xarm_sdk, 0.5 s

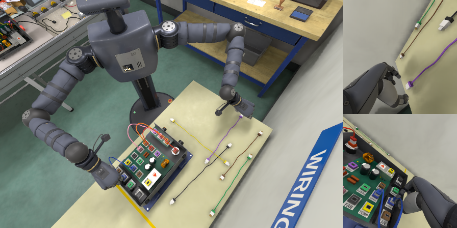R 629 -194 140, 8 2 -100, 86 51 8, 0, tips 16 38 124, 18 53 125, 7 45 63, -10 43 56, -22 42 51. L 496 505 32, -16 38 -91, -87 -49 -5, 32, tips 14 -14 124, 15 -79 126, 6 -43 74, -10 -40 66, -21 -39 59. Base. Camera 762 62 862, -44 6 -90, 30 95 -8
right.set_servo_cartesian([628.9, -193.7, 140.0, 175.4, 1.1, 120.7])
right.set_gripper_position(0)
right.move_thumb(15.9, 38.3, 123.8)
right.move_index(17.5, 53.5, 125.1)
right.move_middle(6.7, 44.8, 62.9)
right.move_ring(-10.0, 43.4, 55.7)
right.move_little(-21.8, 42.0, 51.0)
left.set_servo_cartesian([496.4, 505.3, 31.6, -176.9, 24.1, -59.2])
left.set_gripper_position(282)
left.move_thumb(14.4, -14.4, 124.3)
left.move_index(14.5, -79.0, 125.7)
left.move_middle(5.8, -43.5, 73.9)
left.move_ring(-9.7, -40.4, 65.7)
left.move_little(-21.0, -39.2, 59.3)
base.move(0.0, 0.0, 0.0)

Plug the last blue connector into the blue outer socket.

right.set_servo_cartesian([627.9, -193.8, 144.7, 175.3, 1.2, 120.7])
right.set_gripper_position(55)
right.move_thumb(14.9, 29.9, 123.8)
right.move_index(15.2, 63.9, 125.1)
right.move_middle(6.2, 42.6, 71.9)
right.move_ring(-9.9, 41.6, 61.9)
right.move_little(-20.9, 38.9, 56.8)
left.set_servo_cartesian([495.4, 506.3, 18.9, -176.8, 24.0, -59.1])
left.set_gripper_position(80)
left.move_thumb(14.9, -29.9, 124.4)
left.move_index(15.6, -60.7, 125.8)
left.move_middle(5.8, -43.1, 73.4)
left.move_ring(-9.8, -40.4, 65.5)
left.move_little(-21.6, -39.3, 59.1)
